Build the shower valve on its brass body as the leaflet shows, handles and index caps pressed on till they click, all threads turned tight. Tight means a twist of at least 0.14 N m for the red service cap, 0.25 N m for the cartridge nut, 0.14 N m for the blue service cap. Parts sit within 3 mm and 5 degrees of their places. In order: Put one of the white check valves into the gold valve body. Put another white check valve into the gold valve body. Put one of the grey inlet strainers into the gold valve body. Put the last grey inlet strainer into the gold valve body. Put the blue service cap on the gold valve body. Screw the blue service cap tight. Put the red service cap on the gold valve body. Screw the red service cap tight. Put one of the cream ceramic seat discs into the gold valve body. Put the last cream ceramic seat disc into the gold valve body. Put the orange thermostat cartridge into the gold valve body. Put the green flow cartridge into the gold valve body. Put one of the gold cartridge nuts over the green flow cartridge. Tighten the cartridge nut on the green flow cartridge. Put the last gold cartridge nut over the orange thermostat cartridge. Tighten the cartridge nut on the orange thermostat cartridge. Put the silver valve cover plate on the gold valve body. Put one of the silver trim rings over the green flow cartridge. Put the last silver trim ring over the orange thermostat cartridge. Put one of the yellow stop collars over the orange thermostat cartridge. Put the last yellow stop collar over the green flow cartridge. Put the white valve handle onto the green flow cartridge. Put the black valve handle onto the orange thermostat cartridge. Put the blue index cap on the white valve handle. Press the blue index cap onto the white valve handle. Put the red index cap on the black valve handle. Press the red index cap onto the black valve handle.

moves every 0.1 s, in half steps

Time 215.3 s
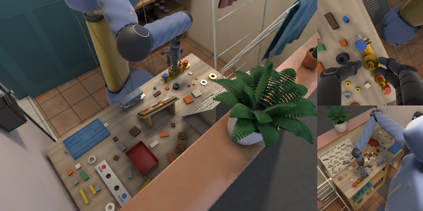C556 R527729476499600503474497597040t500468676i515531678m485530678e484605384

R500498502500402500500t500502500i500498500m500498500e510486503
R498498504500402500500t500498501i500502501m500502501
R500496504500400500500t500495502
R500496504500398500500i500502501
R500496504500398500500e510492503
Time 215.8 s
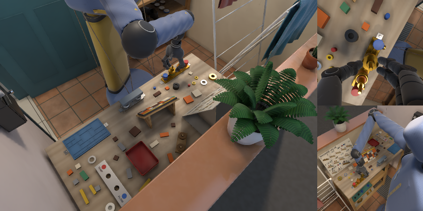C556 R528729477497600501407497538039t500469677i515530678m485530678e488602385

R500498504502398500500
R500498504502398500500e506488502
R498498504500400498500
R498496504500398498500
R496498504500398500500e504492500
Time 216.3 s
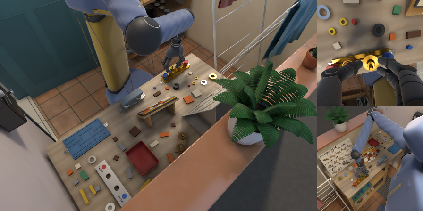C556 R528729477498600499415498448039t500468677i515530678m485530678e491600387

R496498504500402500500
R498496504500404500500
R496496504502404500500e494492498
R496498502502404500500
R498498502500402500500
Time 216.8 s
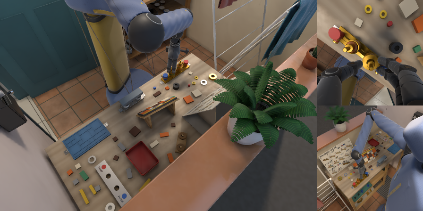C556 R527729477500600498488498401039t500468677i515530678m485530678e493598388

R498498502500402500500e494494496
R498498502500404500500
R498498502502406500500
R496500502502414500500e483496491
R498506502500448498500
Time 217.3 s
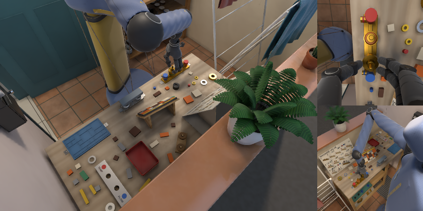C556 R527730477501600499568498426039t500468677i515530678m485530678e492596387

R500512502500492498500
R500508502500542500500
R500502502500578500500
R500502502498594500500m500499500e500510500
R500502502498596500500
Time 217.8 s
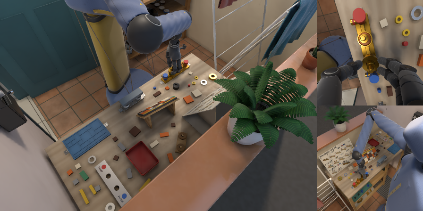C556 R527731477501600498535498406040t500468677i515530678m485531678e493599387

R500500504500596500500t500502499i500500499
R500500502500598500500e492508499
R500500502498600502500
R500500502498602502500m500498500
R500500502498602500500t500503500e488510493
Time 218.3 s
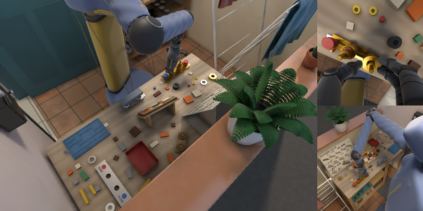C556 R527731477498600498449498414041t500468676i515531678m485531678e493601388

R500500500498602500500
R498500502500602500500
R498500502500602500500i500498501m500497500e479508491
R498500500498600500500t500503500
R498500502498600500500
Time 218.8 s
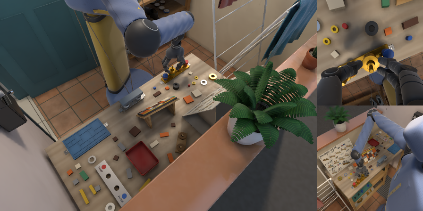C556 R528731477498600500401498487040t500468677i515531678m485531679e490602386

R498500502498600500500i500498500e479514491
R498500500500600500500m500497499
R498502502500602500500e475510490
R498502502498602500500i500498499m500496499
R498500502498600500500
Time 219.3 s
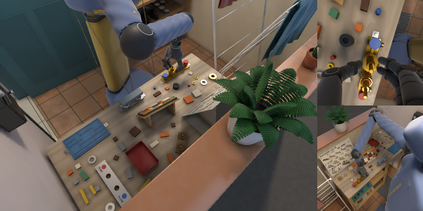C556 R527731476498600502429497571040t500468677i515531679m485530678e486605385

R498500502500600500500i500497499e478510493
R498500502500600500500t500504499
R498500502500600500500
R496502502500602500500e484508497
R498502504498600500500
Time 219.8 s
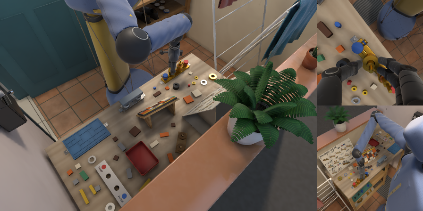C556 R527732476500600503512497599040t500468677i515530678m485530678e482607384

R498500504498598500500m500496499
R498500504500596500500
R498500504500596500500e488508495
R498502504500598500500t500504498
R498502504498596500500
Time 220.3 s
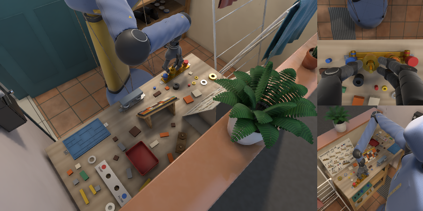C556 R527732477502600502584497554040t500468677i515530678m485530678e481609383

R498500504498596500500t500505498i500497500e498506498
R498500504500596500500t500505499
R500500504500596500500
R498500504498582502500
R498500504498548500500
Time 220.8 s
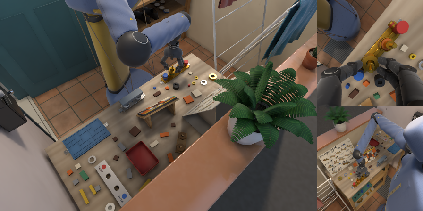C556 R527732477502600500596498474039t500468676i515530678m485530678e482612384

hold
R498500502500502500500
hold
Rt500505500
R500498502t500502500i500500499m500500499
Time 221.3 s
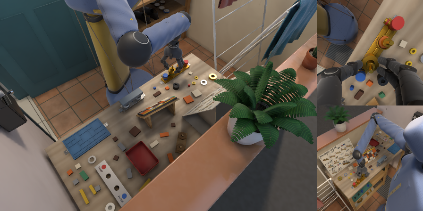C556 R527732477502600500595498468039t500468677i515530678m485530678e482612384

R500492502i500501500m500501500e498490498
R498488502500486500500t500505500i500498500m500498500
R498488502500450500500t500505499i500498500m500499500
R498492502500420500500t500502500i500499500m500500501
R500496502500408500500t500498500i500501500m500501500e490492495
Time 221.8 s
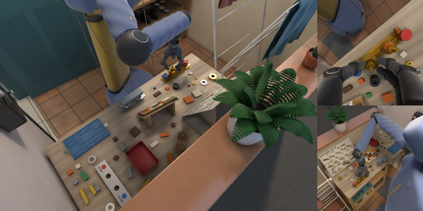C556 R527730477503600501600497508034t500472676i515529678m485529678e482610384

R500496500500406500500t500496500
R500496500500404500500
R500498502502406500500e490492497
R500498502502406500500
R500496502500406500500
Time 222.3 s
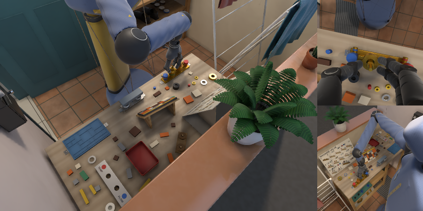C556 R527730476501600503558497581039t500469676i515530678m485530678e481608383

R500498502500406500500e498494498
R502498502500404500500
R500498502500402500500e500490496
R500498504502402500500
R500496504502400500500e502492500
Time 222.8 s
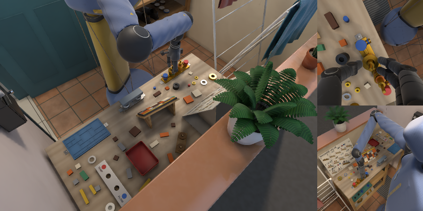C556 R527730476499600503473497596039t500468676i515530678m485530678e483606384

R500496504500400498500
R502498502500400498500e508490503
R500498502500402500500
R500498504500402500500
R500498506500402500500e510492501
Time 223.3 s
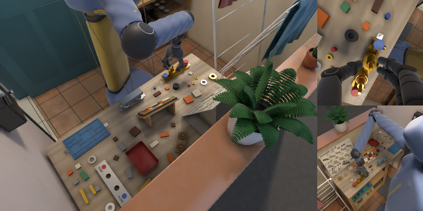C556 R528730477498600501407497537039t500468676i515530678m485530678e487604385

R500496504500402500500
R498496504500402500500
R498498504502402500500e504490502
R498498504502402500500
R498496504500402498500
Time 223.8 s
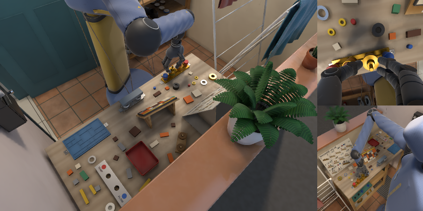C556 R528730477498600499413498450039t500468676i515530678m485530678e491601387

R496498504500402498500e502494502
R498498504500400500500
R498498504500402500500
R496496502500402500500e494492494
R496496502502402500500
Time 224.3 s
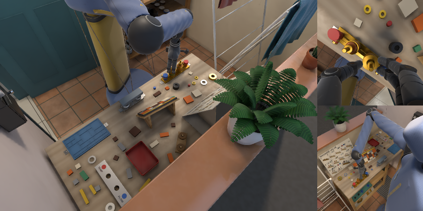C556 R527730477500600498487498401039t500468676i515530678m485530678e492600387

R498498502502404500500
R496498502500406500500e492496497
R496498502500406500500
R498498502500406500500e490492493
R498502502500426500500
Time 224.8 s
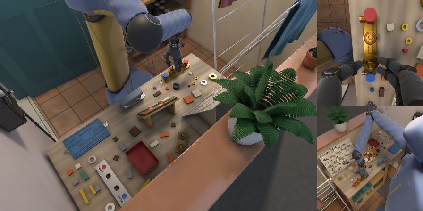C556 R527730477501600498567498425039t500468676i515530678m485530678e492598387

R498510502500462500500
R500512502500510500500
R500506502500558500500
R500500504500586500500e494510498
R500500504500596500500t500504500i500497500m500498500
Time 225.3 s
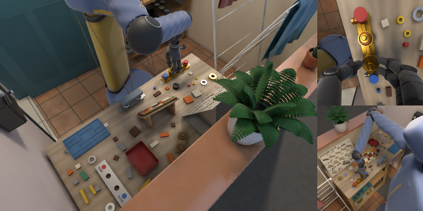C556 R527732477501600498537498407041t500468676i515530678m485531678e492600387

R500500504498598500500t500505499i500496499m500496499e498508498
R500500502498598500500
R500500502498600500500e496506498
R500500502498602500500
R500500502498602500500
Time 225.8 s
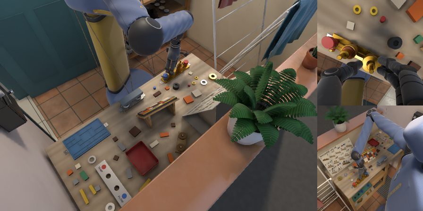C556 R527732477499600498451498413039t500469676i515530678m485530678e492601388

R500500502500602500500e484512495
R500500500500602500500
R498500500498600500500
R498500502498600500500e486508493
R500500502498600500500
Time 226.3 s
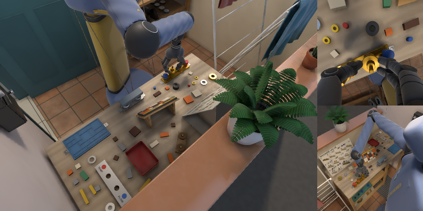C556 R528732477498600500401498485039t500469676i515530678m485530678e490604386

R500500502500602500500
R498500502500602500500e475510490
R498500502500600500500
R498500502498602500500
R498500502498602500500e482510493
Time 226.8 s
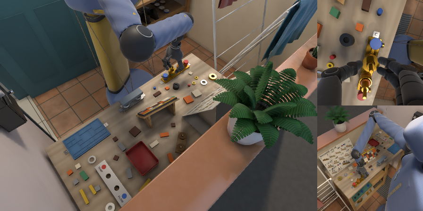C556 R527732476498600502428498569039t500469676i515530678m485530677e486606385

R498500502500602500500
R498500502500600500500
R496500502500600500500e480508493
R498500504500600500500
R498500504498602500500
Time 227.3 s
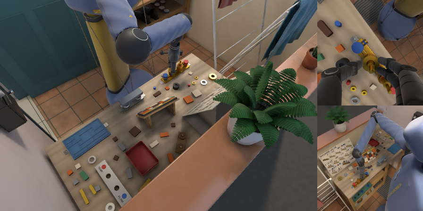C556 R527732476500600503510497599039t500469676i515530678m485530677e482608384

R498500504498600500500e488510495
R498500504500596500500
R498500504500598500500
R498500504500598500500e490510499
R498500504498596500500
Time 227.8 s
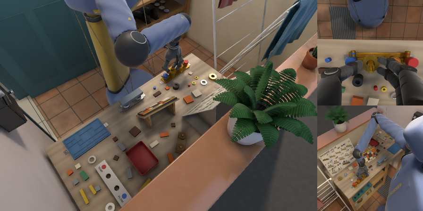C556 R527732477502600502583497555039t500469676i515529678m485529677e481611383

R498500504498596500500
R498500504500596500500e496504500
R500500504500598500500
R500500504498596500500
R498500504498570500500
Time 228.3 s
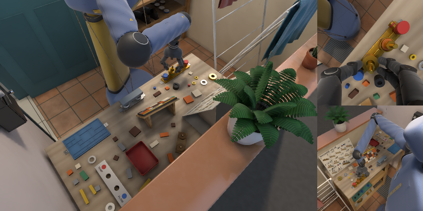C556 R527732477502600500597498474039t500468676i515529678m485529677e482612384

R498500502500532500500
hold
hold
R498494502m500498500
R500488502500494500500t500500501i500501501m500501501
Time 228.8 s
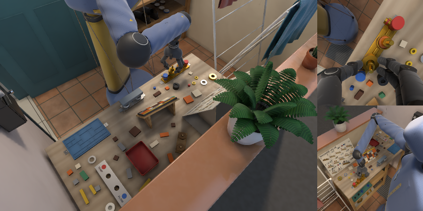C556 R527731477502600500595498468036t500470676i515529678m485528677e482613384

R500488502500462500500e494488496
R498492502500428500500e492486495
R498494502500410500500e490490495
R500494502500404500500
R500496500500404500500
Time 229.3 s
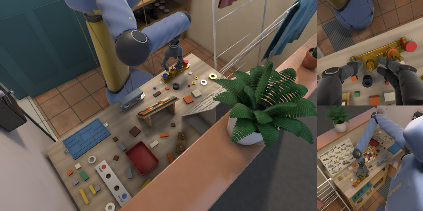C556 R527730477502600501593498537039t500468677i515530679m485530678e481610384

R500498500500406500500e490494495
R500498502500406500500
R500498502502404500500e494490498
R500498502502404500500
R500496502500404500500
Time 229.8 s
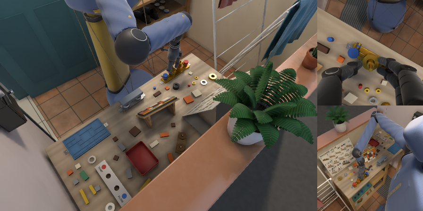C556 R527730476500600503531497595039t500468677i515530679m485530678e481608383

R500496502500404498500e500492500
R502496502500402498500
R500498502500402500500
R500498504500402500500e506492502
R500498504500400500500
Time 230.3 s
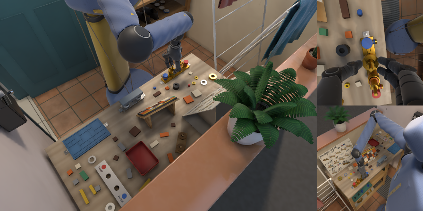C556 R527730476499600502445498583039t500468677i515530679m485530678e484606384

R500498504500402500500
R500498504500402500500e508492501
R500496504500400500500
R500496504500400500500
R498498504502402500500e504490502
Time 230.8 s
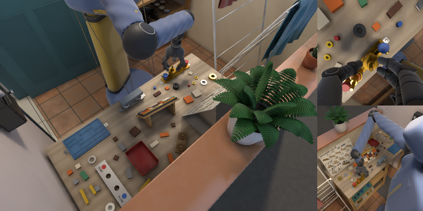C556 R528730477498600500400497507039t500468677i515530679m485530678e488604386

R498498504502402500500
R498498504500402500500
R498498504500402500500
R498496504500402498500e502490500
R498496504500400498500
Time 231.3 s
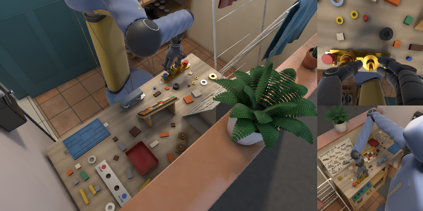C556 R527730477499600498433498426039t500468677i515530679m485530678e491602387

R498498504500402500500
R496498504500402500500e496494496
R496498502502402500500
R496498502502402500500
R498498502500404500500e492492493
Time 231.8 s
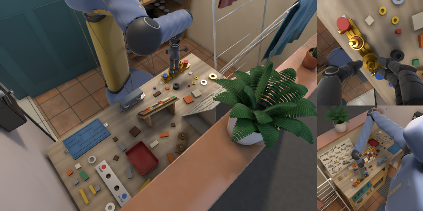C556 R527730477500600498517498401039t500468677i515530679m485530678e491601387

R498496502500404500500
R498496502500406500500
R498500502500418500500
R498508502500452500500e492502495
R498514502500494500500e494504494
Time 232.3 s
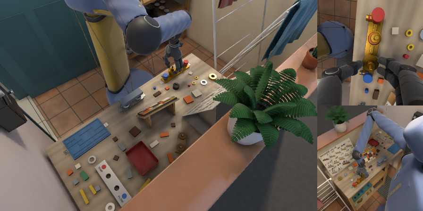C556 R527731477502600499573498431039t500468677i515530679m485530678e491600387

R500508502500544500500
R500502504500580500500
R500500504498594500500t500502499i500499499m500499500
R500500502498598500500e500508502
R500500502498598500500
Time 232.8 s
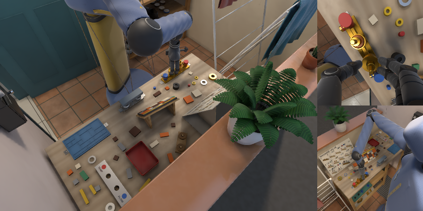C556 R527732477500600498508498400041t500467677i515530678m485531678e492602387

R500500502500598500500t500503499
R500500502500600500500m500498499e488510497
R500498502498602500500t500503499
R500498502498600500500t500502499
R500500502498598500500t500505499i500497499m500495499e485508491
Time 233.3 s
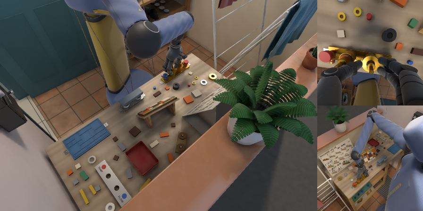C556 R527732477498600499426498433041t500468676i515531678m485531678e491604387

R500498500500598500500i500496499
R500498502500600500500
R498500502498600500500e486506493
R498500500498600500500
R500498502498598500500
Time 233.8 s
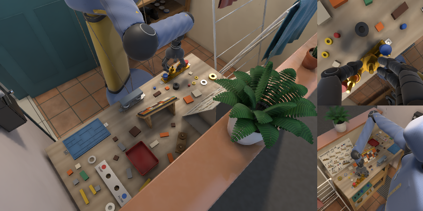C556 R528732477498600501402498517039t500468676i515530677m485530678e488606386

R498500502500600500500
R498500500500598500500e475510492
R496500500500598500500
R498500502498600500500e482510493
R498500502498600500500
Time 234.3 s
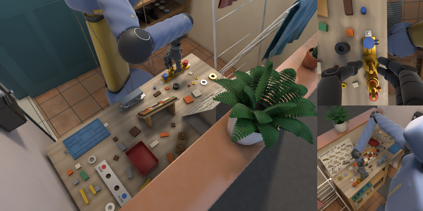C556 R527732476499600502453497588039t500469676i515530677m485530678e484608384

R498500502500598500500e482506495
R496500502500600500500
R496500502500600500500
R498500504498598500500e488512497
R498500504498596500500
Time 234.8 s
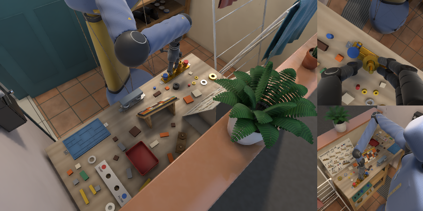C556 R527732476501600503540497591039t500468676i515529677m485529678e481610383

R498500504498594500500m500497500e492508497
R498500504500594500500
R498500504500594500500i500498500e492506499
R498500504498594500500
R498500504498596500500
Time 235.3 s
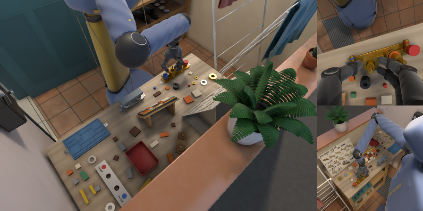C556 R527732477502600501596497528039t500468677i515529677m485529678e481612384

R498500504500596500500e496506500
R498500504500594500500
R500500504498576500500
R500500504498540500500
R500500502500512500500
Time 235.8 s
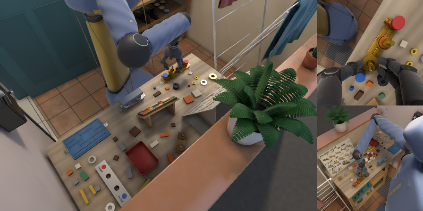C556 R527732477502600499594497467039t500468677i515529678m485530678e482614384

hold
hold
R500494502t500503500i500499500m500499500e500486498
R500488504500494500500t500501500i500499500m500499500e506470498
R500488504500468500500t500498500i500501500m500502500e506466498
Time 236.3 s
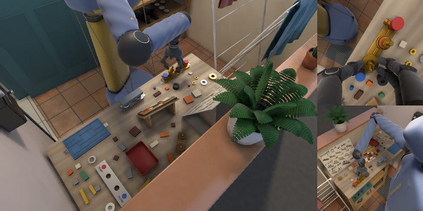C556 R527731477503600500596497471037t500469677i515529678m485529678e483611384

R498492502500440500500t500496500i500504500m500504500e498474496
R498494500500426500500t500494500i500506500m500506500
R498494500500418500500t500496500m500505500
R498496500500412500500e488496495
R500498500500408500500
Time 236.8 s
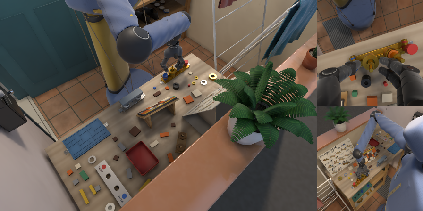C556 R527730476502600501591497542049t500463677i515535678m485535678e483607384

R500498502500406500500e492492495
R500498502502404500500
R500496502502404500500e492490497
R500496502500402500500
R502496502500402500500
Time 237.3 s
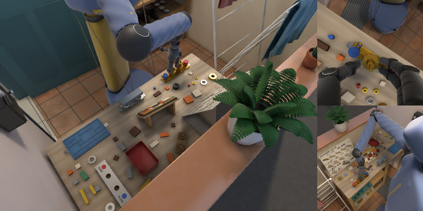C556 R527730476500600503524497597050t500463677i515535678m485535678e483605384

R502498502500404500500e502490498
R500498502500404500500
R500498504500402500500
R500498504500400500500e506492500
R500498504502400498500
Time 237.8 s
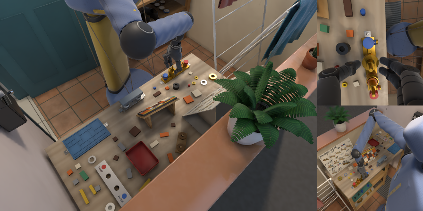C556 R527730476498600502439497579050t500463677i515535678m485535678e486603385

R500498504502400498500e506488504
R500502504500400500500
R500510504500402500500
R500516504500416500500t500505500i500496501m500495500
R498516502500450500500e502508502
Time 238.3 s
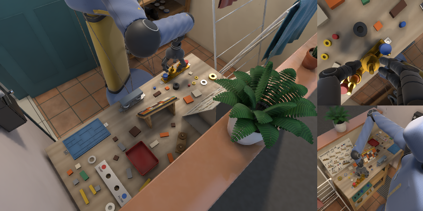C556 R528733477497600501400497508046t500465677i515533678m485534678e490602386

R498510502t500505500i500496500m500495500e498502498
Rt500502499i500498499m500498499
Rt500510497i500493498m500492498
Rt500518494i500487496m500486496
R498498502500512500500t500522493i500483495m500483495
R498498502500546500500m500483495
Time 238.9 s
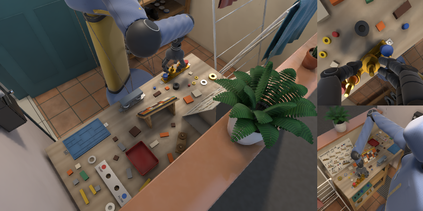C556 R528734477497600501400497508041t500468676i515531677m485532678e490603387

R498498502498580500500i500484496e481510491
R498498502498594500500
R498498502498596500500m500484496e479508489
R498498500500596500500
R496498502500598500500
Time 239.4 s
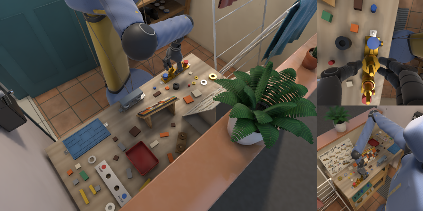C556 R528735476498600502437497578040t500469676i515531678m485531677e486605385

R496498502498598500500e482510493
R498498502498588500500
R498498504500562500500
R500498504500536500500
R498498502
